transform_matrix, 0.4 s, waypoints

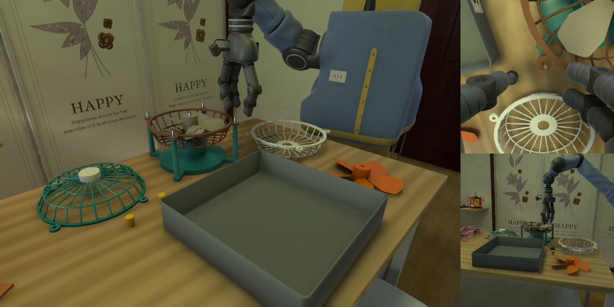R 663 -166 178, -1 -1 -100, -45 -89 1, 58, tips 0 -41 177, 15 39 178, -15 39 178. Base. Camera 1295 236 384, -75 -51 -43, -56 83 -1
matrix: 0.895 -0.447 -0.006 0.663 -0.447 -0.894 -0.011 -0.166 -0.001 0.013 -1.000 0.178; gripper: 0.058; thumb: 0.000 -0.041 0.177; index: 0.015 0.039 0.178; middle: -0.015 0.039 0.178
base: 0.000 0.000 0.000

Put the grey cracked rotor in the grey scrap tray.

matrix: 0.594 -0.805 -0.003 0.704 -0.805 -0.594 -0.009 -0.261 0.005 0.008 -1.000 0.180; index: 0.015 0.040 0.178
